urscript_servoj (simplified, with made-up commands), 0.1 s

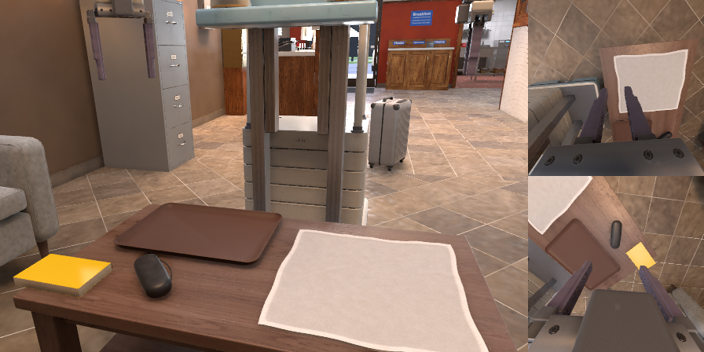R joints -1 68 49 0 62 -45, 873 -176 464, 0 0 -100, 72 -70 0, 80. L joints 49 42 115 0 24 -139, 541 481 450, 0 0 -100, 100 0 0, 28. Torso joints 753. Camera 1528 287 500, -91 -27 -31, -28 96 -2
right: servoj([-0.0177, 1.1930, 0.8618, -0.0055, 1.0874, -0.7782])
right: rq_move(0)
left: servoj([0.8504, 0.7255, 1.9994, 0.0056, 0.4200, -2.4241])
left: rq_move(166)
set_torso([0.753])

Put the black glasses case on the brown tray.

right: servoj([-0.0177, 1.1947, 0.8609, -0.0055, 1.0860, -0.7776])
left: servoj([0.8500, 0.7264, 1.9987, 0.0052, 0.4197, -2.4224])
set_torso([0.748])
